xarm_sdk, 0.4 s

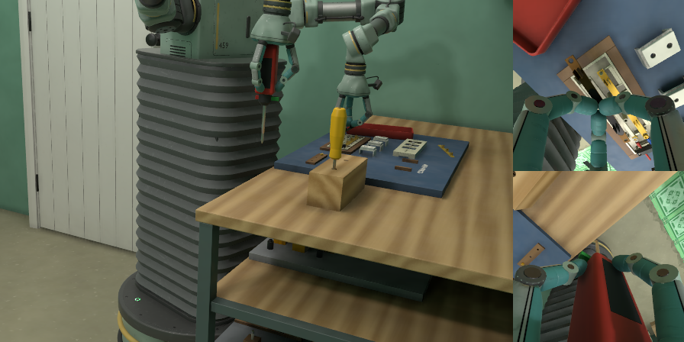R 471 -254 1017, -5 -4 -100, -78 -62 6, 37, tips 0 -23 144, 25 12 146, -27 11 146. L 388 209 864, -1 5 -100, 97 24 0, 3, tips 0 9 133, 8 -5 133, -9 -5 133. Base. Camera 1322 -1196 1180, -65 71 -27, 72 69 6
right.set_servo_cartesian([470.6, -253.6, 1017.3, 176.4, -0.2, -51.2])
right.set_gripper_position(220)
right.move_thumb(0.0, -22.9, 144.2)
right.move_index(24.6, 12.1, 145.8)
right.move_middle(-26.7, 11.2, 146.1)
left.set_servo_cartesian([387.7, 208.7, 863.7, -180.0, -2.8, 103.9])
left.set_gripper_position(21)
left.move_thumb(0.0, 9.4, 132.5)
left.move_index(8.5, -4.9, 133.1)
left.move_middle(-8.8, -4.8, 133.0)
base.move(0.0, 0.0, 0.0)

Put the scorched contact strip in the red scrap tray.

right.set_servo_cartesian([470.3, -253.1, 1018.5, 176.4, -0.3, -51.2])
right.set_gripper_position(133)
right.move_thumb(0.0, 1.5, 131.2)
right.move_index(-11.5, -4.9, 122.8)
right.move_middle(11.7, -7.2, 121.1)
left.set_servo_cartesian([389.3, 281.3, 865.5, -179.7, -1.6, 73.9])
left.set_gripper_position(0)
left.move_thumb(0.0, 1.4, 126.5)
left.move_index(-2.0, 1.1, 124.6)
left.move_middle(3.2, 1.2, 124.0)
